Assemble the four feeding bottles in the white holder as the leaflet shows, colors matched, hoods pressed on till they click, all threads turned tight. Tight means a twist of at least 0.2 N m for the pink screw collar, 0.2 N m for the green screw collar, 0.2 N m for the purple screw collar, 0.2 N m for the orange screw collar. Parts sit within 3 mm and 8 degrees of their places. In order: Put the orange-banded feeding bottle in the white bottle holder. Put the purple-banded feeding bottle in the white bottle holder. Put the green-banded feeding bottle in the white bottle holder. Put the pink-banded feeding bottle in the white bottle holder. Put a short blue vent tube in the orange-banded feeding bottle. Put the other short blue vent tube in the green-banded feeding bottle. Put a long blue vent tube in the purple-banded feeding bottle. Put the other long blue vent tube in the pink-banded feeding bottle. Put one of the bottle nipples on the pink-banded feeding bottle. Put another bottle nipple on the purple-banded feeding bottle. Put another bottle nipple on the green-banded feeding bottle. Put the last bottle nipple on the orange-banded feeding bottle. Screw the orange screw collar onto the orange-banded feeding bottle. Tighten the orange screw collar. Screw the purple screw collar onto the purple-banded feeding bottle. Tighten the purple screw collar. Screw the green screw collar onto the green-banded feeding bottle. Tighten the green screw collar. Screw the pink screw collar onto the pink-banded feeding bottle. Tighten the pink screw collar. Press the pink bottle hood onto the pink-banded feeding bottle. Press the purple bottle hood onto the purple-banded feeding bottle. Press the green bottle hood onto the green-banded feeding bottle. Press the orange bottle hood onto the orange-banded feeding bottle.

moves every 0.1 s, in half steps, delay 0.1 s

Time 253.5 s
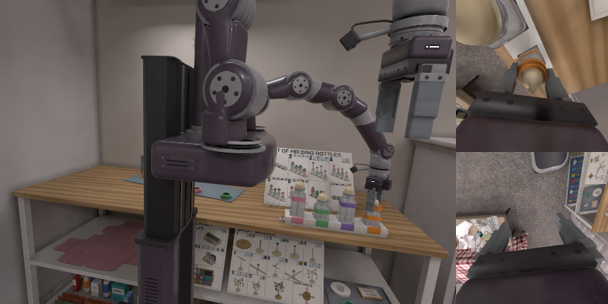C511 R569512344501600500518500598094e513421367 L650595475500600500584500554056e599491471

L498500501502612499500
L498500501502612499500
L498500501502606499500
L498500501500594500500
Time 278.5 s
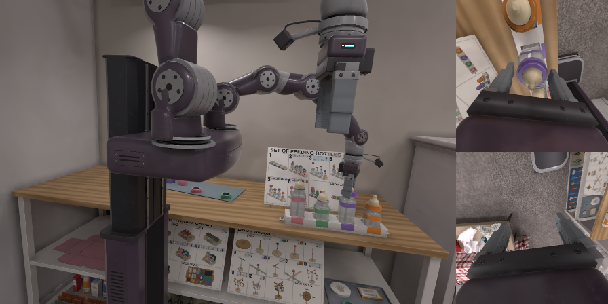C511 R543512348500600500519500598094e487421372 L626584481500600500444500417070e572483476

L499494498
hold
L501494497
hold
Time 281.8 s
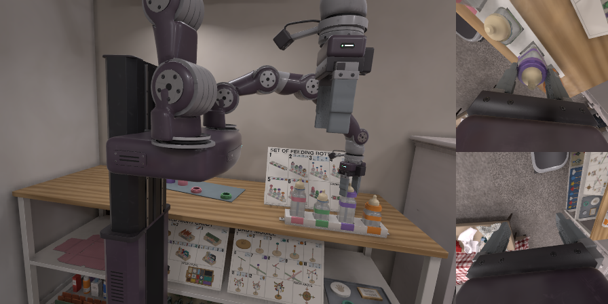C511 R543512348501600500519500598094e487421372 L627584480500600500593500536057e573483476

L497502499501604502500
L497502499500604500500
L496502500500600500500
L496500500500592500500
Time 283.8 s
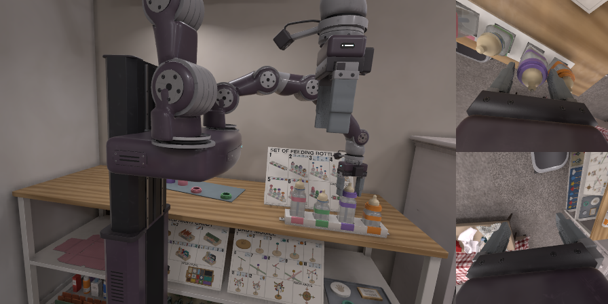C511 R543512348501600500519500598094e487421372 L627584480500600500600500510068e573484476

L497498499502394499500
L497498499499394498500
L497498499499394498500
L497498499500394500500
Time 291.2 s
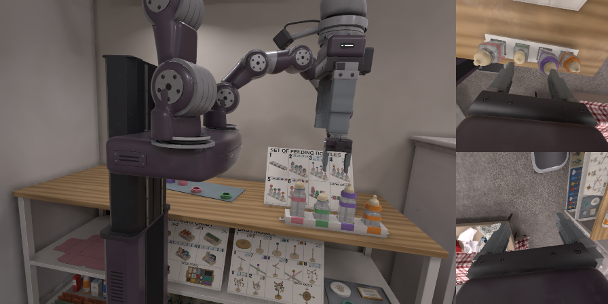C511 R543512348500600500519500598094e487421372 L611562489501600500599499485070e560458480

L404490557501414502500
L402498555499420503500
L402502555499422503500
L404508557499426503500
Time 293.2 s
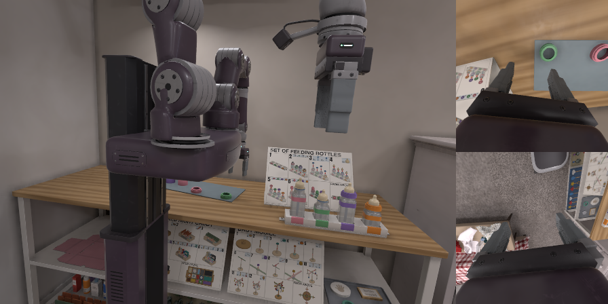C511 R543512348501600500519500598094e488421372 L517587545501600499413501549070e512462527

L456566524504454502500
L475556513504476502500
L491544504503490501500
L497524499
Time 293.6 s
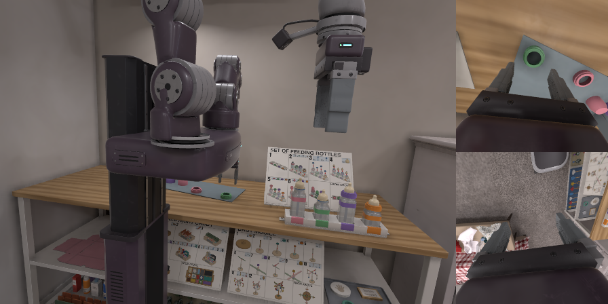C511 R543512349501600500519500598094e488421372 L508600550500600500401500515070e505475534

hold
hold
hold
hold
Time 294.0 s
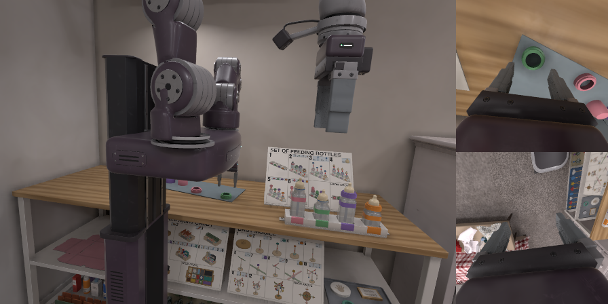C511 R543512348501600500519500598094e488421372 L507603550500600500401500514070e505478535

hold
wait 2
L501500497
hold
L501498497
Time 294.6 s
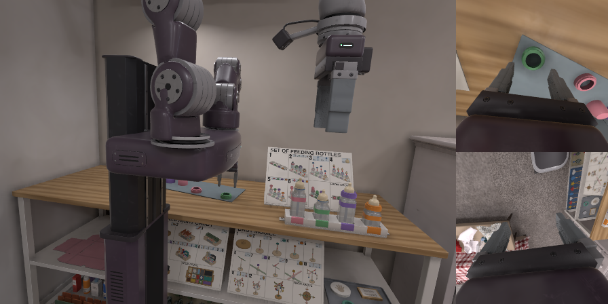C511 R543512348501600500519500598094e488421372 L507604550500600500401500514070e505478535

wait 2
L500516496
L497534492
L497540492
L498538494500500500500
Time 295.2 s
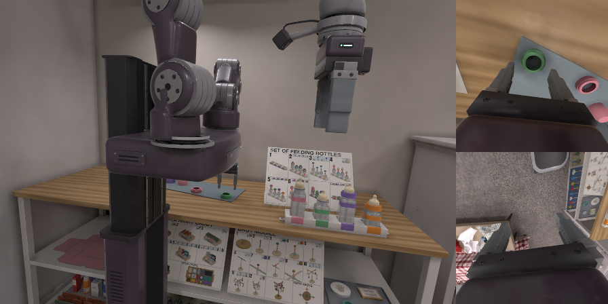C511 R543512348501600500519500598094e488421372 L507607549500600500401500514070e505482536

L500534496
L501530497
L501522497
L501514497
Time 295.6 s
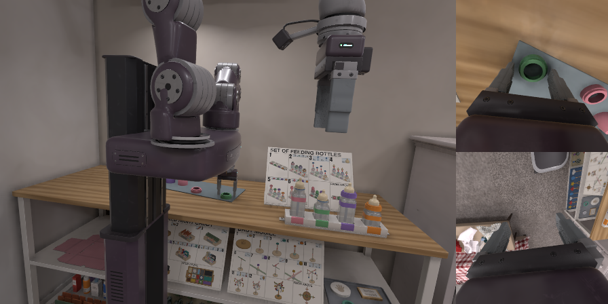C511 R543512349501600500519500598094e488421372 L507615549500600500401500514070e505489537

L499506498
hold
L499498498
hold
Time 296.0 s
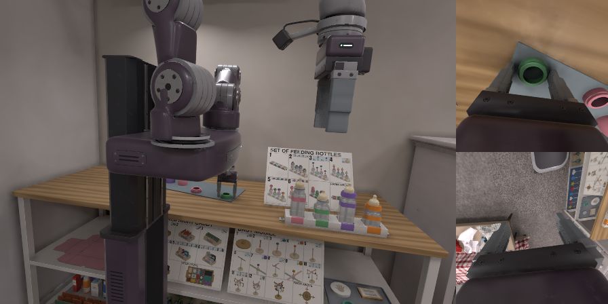C511 R543512349501600500519500598094e488421372 L507617549500600500401500514070e505491537

L499498498500500500460
L501498497500500500460
L501498497500500500460
L499498498500500500490
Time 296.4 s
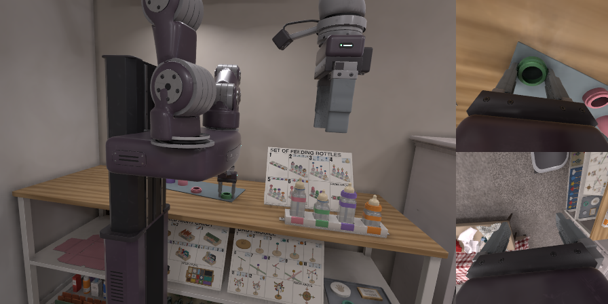C511 R543512348501600500519500598094e488421372 L507617549500600500401500514056e505491537

L499492498500500500490
L504468495500498500490
L509438492500496500500
L524418482500488500500
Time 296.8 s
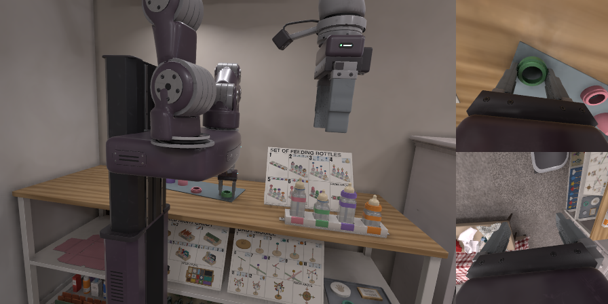C511 R543512349501600500519500598094e488421372 L507615549500600500401500514056e506489537

L539412472500482500500
L554416463500476500500e545420455
L565422456498470501500
L572430449497470499500
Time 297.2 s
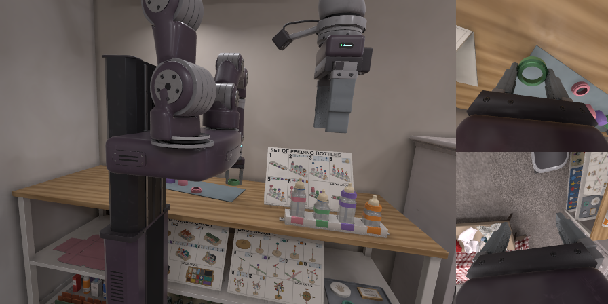C511 R543512348501600500519500598094e488421372 L517596543500600501400500499056e512472531

L575438447497472499500
L579444445497472499500
L580446444500472500500
L584450442500474500500
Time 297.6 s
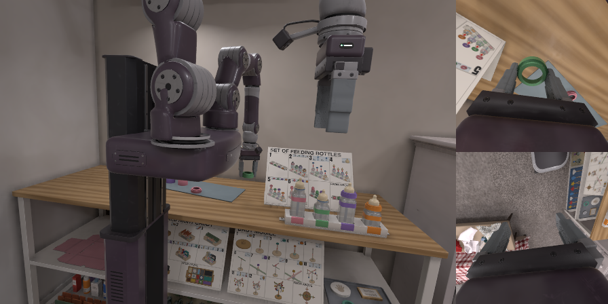C511 R543512348501600500519500598094e488421372 L533583532500600500403500478056e524459520

L585456441499474498500
L587460439499474498500
L587464439499474498500
L588468437496476498500
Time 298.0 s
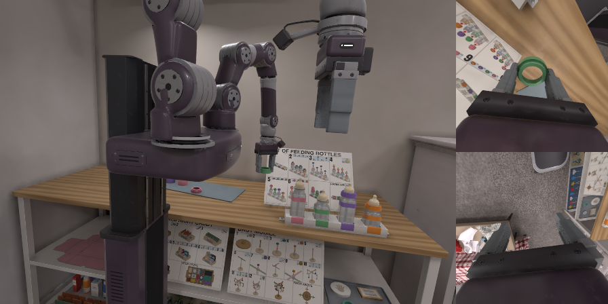C511 R543512348501600500519500598094e488421372 L551574521499600502408500460056e534451506

L589472438496474498500
L590476437499474498500
L590480437499472498500
L590486437499472498500
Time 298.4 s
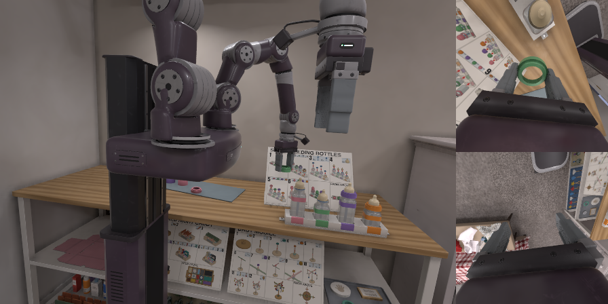C511 R543512348501600500519500598094e488421372 L570569508499600501418500443056e543449495

L592492436499470498500
L590502437499468498500
L587512439498466497500
L580526444498466497500
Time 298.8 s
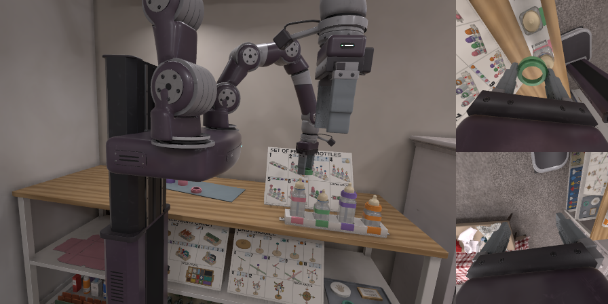C511 R543512348501600500519500598094e487421372 L589568495499600501432500426056e552452485

L570538453499470498500
L551556465501478497500
L533566477501486497500
L514560489
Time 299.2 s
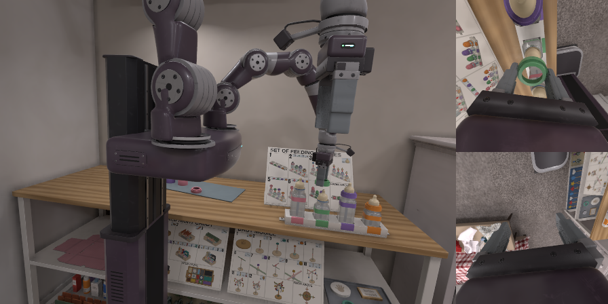C511 R543512348501600500519500598094e487421372 L602578487499600500447500415056e562462480

L502546496
L499526498
hold
hold
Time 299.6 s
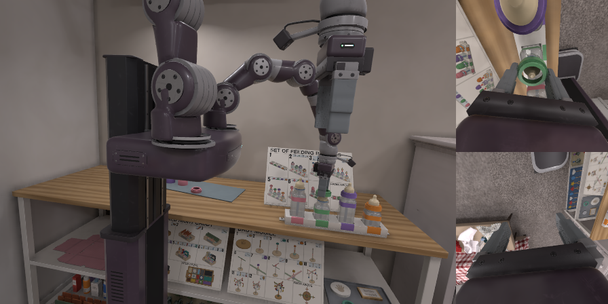C511 R543512348501600500519500598094e487421372 L604587486500600500449500414056e565471480

hold
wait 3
L496498500
hold
hold
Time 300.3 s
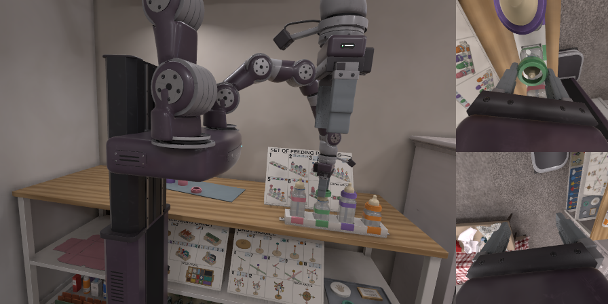C511 R543512348501600500519500598094e487421372 L603587486500600500449500414056e565471480

hold
L498498501
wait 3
L498506501
L498514501
L498520501
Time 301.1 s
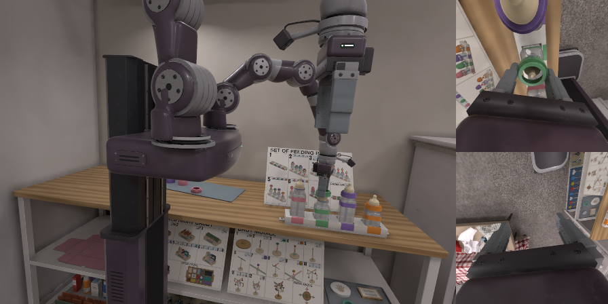C511 R543512348501600500519500598094e487421372 L603587486500600500449500414056e566471480

L497520499
L499518498
L497514499
L497506499
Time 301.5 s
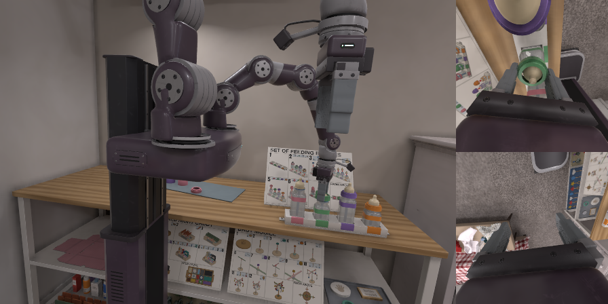C511 R543512348501600500519500598094e487421372 L603592486500600500449500414056e567475480

hold
hold
L498502501
L500504500
L497506499
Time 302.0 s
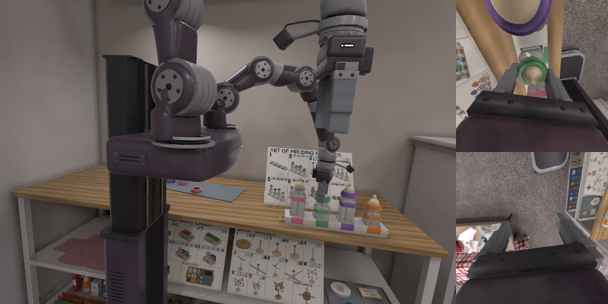C511 R543512348501600500519500598094e487421372 L603593486500600500449500414056e567476480

L497508499
L498508501
hold
hold
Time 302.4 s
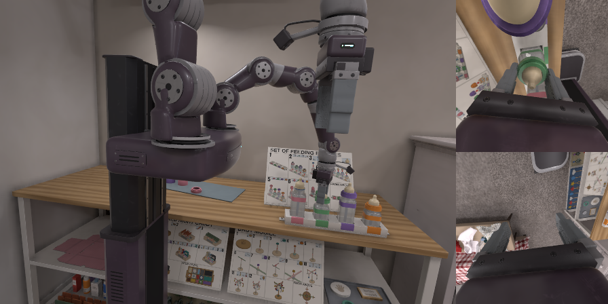C511 R543512348501600500519500598094e488421372 L603594486499600500449500414056e567477480

L498502501499542498500
L500502500499584498500
L500502500500604500500
L498502501500606500500
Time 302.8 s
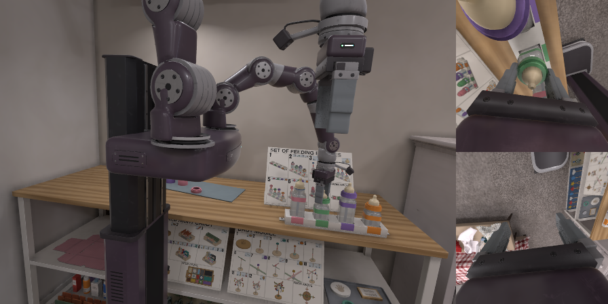C511 R543512348501600500519500598094e488421372 L603594486500600500426500432056e567477480

L497502499500606500500
L497502499500606500500
L496502500500606500500
L496502500501604502500
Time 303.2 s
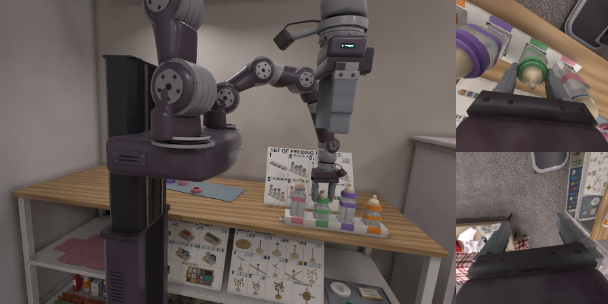C511 R543512348501600500519500598094e488421372 L604594486501600500400501502056e567477480

L496502500501604502500
L494502502501606502500
L493502500501606502500
L493502500502606503500
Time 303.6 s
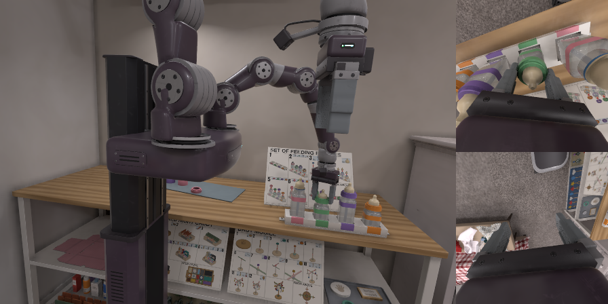C511 R543512348501600500519500598094e487421372 L604594486501600500429501571056e567477480

L494502502502606503500
L492502503502606503500
L492502503502606503500
L492502503504606502500
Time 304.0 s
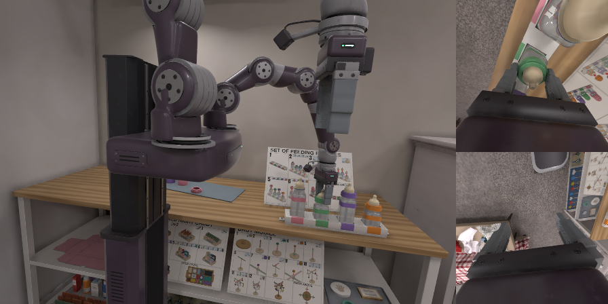C511 R543512348501600500519500598094e487421372 L604594486501600499498501600056e567477480

L493502504504606502500
L493502504503606501500
L493502504503606501500
L496502505503606501500
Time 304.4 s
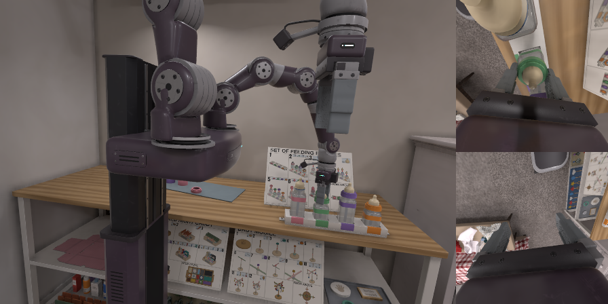C511 R543512348501600500519500598094e487421372 L604594486501600499568500573056e567477480

L496502505504606502500
L496502505503606501500
L498502504503606501500
L498502504503604501500
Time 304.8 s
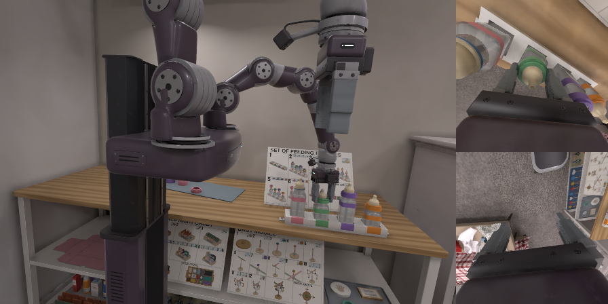C511 R543512348501600500519500598094e487421372 L603594486500600499600500506056e567477480

L498502504503596501500
L498502504502582499500
L498502504500550500500
L498502504501520502500
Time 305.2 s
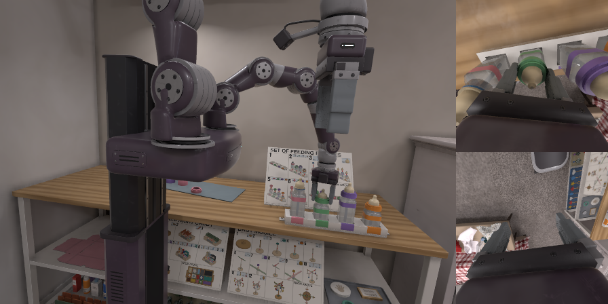C511 R543512348501600500519500598094e487421372 L603594486500600500581499441056e567477480

hold
hold
L497502502502500499512
hold
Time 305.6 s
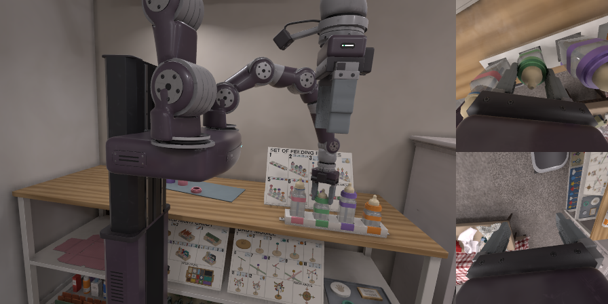C511 R543512348501600500519500598094e488421372 L604594486500600500576500435056e568478480

hold
hold
L497496499501494502500
L497496499500458500500
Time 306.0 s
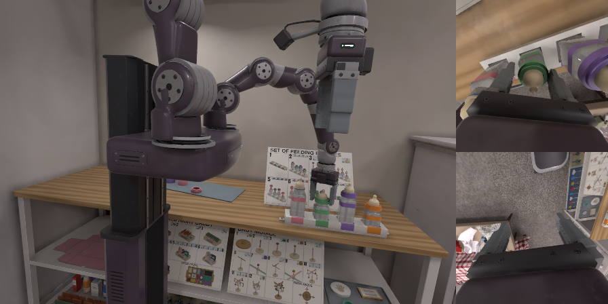C511 R543512348500600500519500598094e487421372 L603595486501600500576500435068e567478480

L498498501500418500500
L498500501500398500500
L500498500500394500500
L499498498500394500500
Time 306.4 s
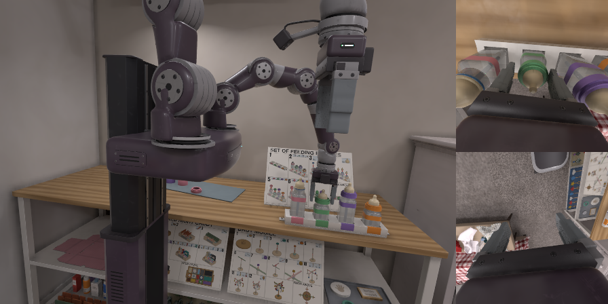C511 R543512348501600500519500598094e487421372 L603595486500600500598500478068e568478480

L497498499500394500500
L497498499500394500500
L497498499500394500500
L499498498500394500500
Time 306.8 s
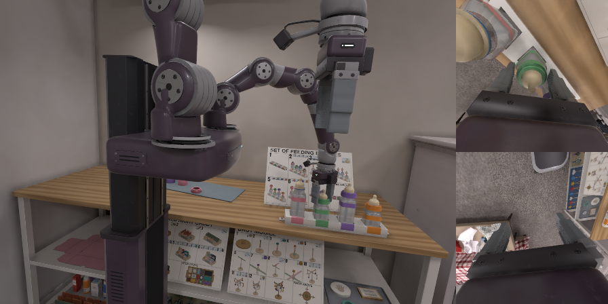C511 R543512348501600500519500598094e487421372 L603595486500600500585500553068e568478480

L497498499500394500500
L498498501500394500500
L498498501500394500500
L499498498502394499500
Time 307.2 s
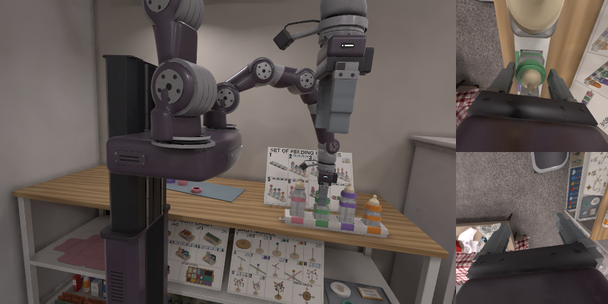C511 R543512348501600500519500598094e487421372 L603595486500600500533500595068e568478480

L497498499502394499500
L497498499499394498500
L499498498499394498500
L500498500500396500500
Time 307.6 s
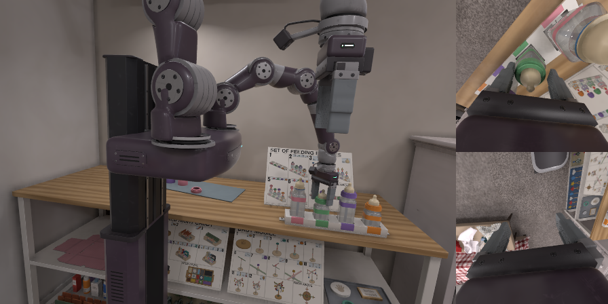C511 R543512348501600500519500598094e487421372 L603595486500600500448500586068e567478480

L498498501500396500500
L497498499499394498500
L497498499499394498500
L497498499500394500500
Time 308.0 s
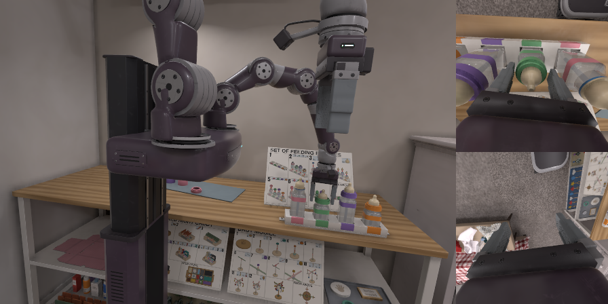C511 R543512348501600500519500598094e487421372 L603595486500600500403500525068e567478480

L497498499500394500500
L499498498500394500500
L500498500500396500500
L498498501502404499500
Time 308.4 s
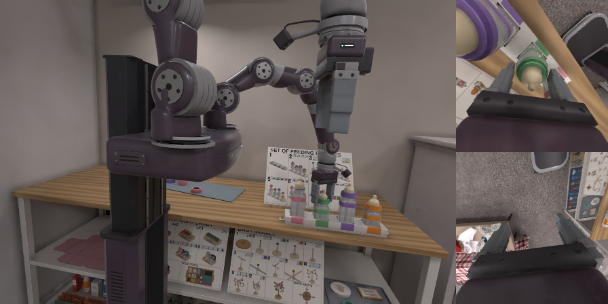C511 R543512348501600500519500598094e487421372 L603595486500600500409500459068e567478480

L497498499502418499500
L497498499500452500500
L499498498500482500500
hold
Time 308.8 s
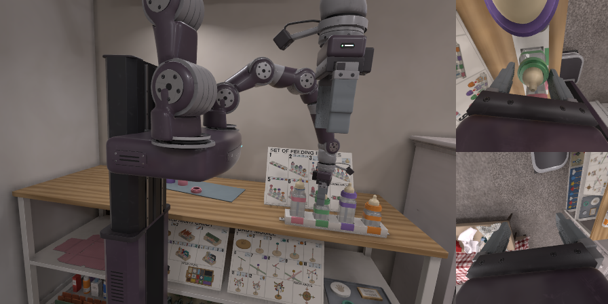C511 R543512348501600500519500598094e487421372 L603595486500600500454500411068e567478480

L497498499
L498498501499502498460
L498498501499502498460
L497498499500500500460
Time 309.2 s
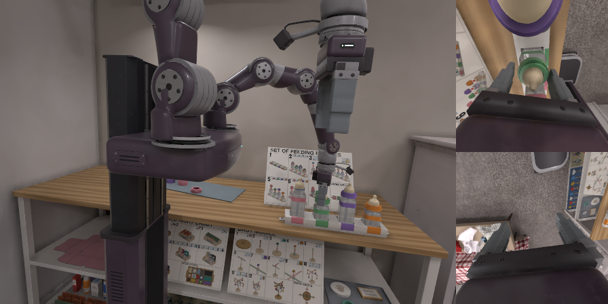C511 R543512348501600500519500598094e487421372 L603595486500600500455500411063e567478480

L497498499500500500490
L499498498500508500490
L497498499500546500490
L498498501500586500500
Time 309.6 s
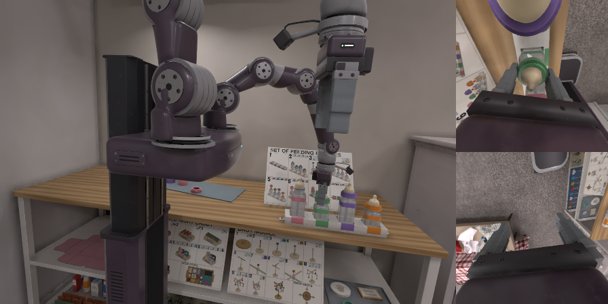C511 R543512348501600500519500598094e487421372 L603595486500600500453500412057e567478480

L497498499500606500500
L497498499501612502500
L494498499501612502500
L494498499499612503500
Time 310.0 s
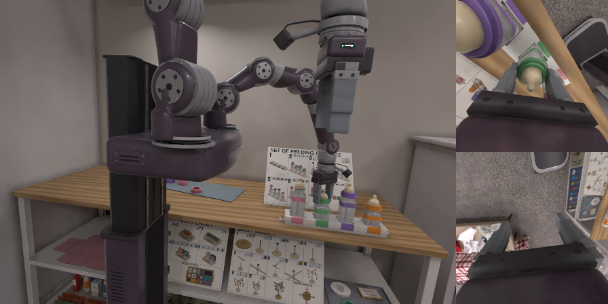C511 R543512348501600500519500598094e487421372 L604595486501600500407501463057e567478480

L494498499499612503500
L493500500500612504500
L493500500502612503500
L493500500502612503500
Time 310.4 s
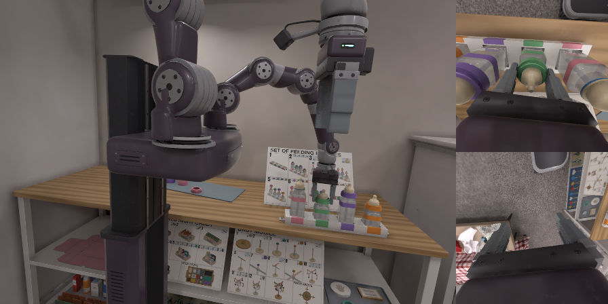C511 R543512348500600500519500598094e487421372 L604595486501600500410501543057e567478480

L494500502502612503500
L494500502502612503500
L494500502502612503500
L495500503504612502500
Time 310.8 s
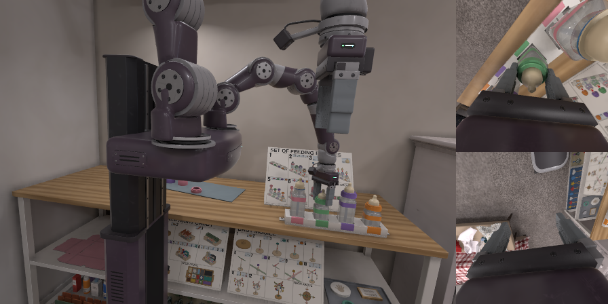C511 R543512348501600500519500598094e487421372 L604595486501600499470501595057e567478480

L495500503503612501500
L495500503503612501500
L497500502503612501500
L498500504503612501500
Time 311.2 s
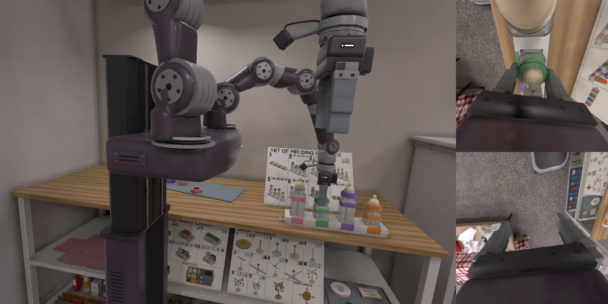C511 R543512348501600500519500598094e487421372 L603595486501600499549500587057e568478480

L498500504501612502500
L497500502501612502500
L497500502502612499500
L497500502502610499500
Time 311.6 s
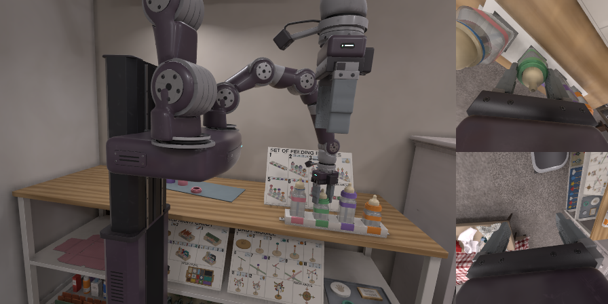C511 R543512348501600500519500598094e487421372 L604595486500600500597500523057e568478480

L497500502501600502500
L496500500501586502500
L496500500501564502500
L496500500501546502500
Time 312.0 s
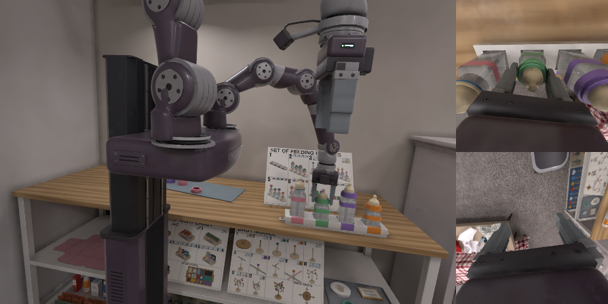C511 R543512348501600500519500598094e487421372 L604595486501600500589499455057e568478480

L494500502501528502500
L494500502501516502500
hold
hold
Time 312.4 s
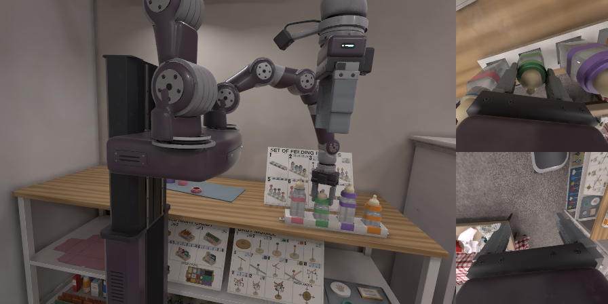C511 R543512348500600500519500598094e487421372 L604596486501600500578499437056e568478480

L493500500499508503514
hold
hold
L498498501500502500500
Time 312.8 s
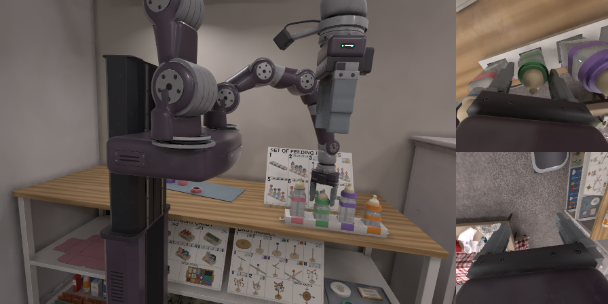C511 R543512348501600500519500598094e487421372 L603596486500600500576500435070e568479480

L500492500
L499466498
L497434499
L492408503500494500500
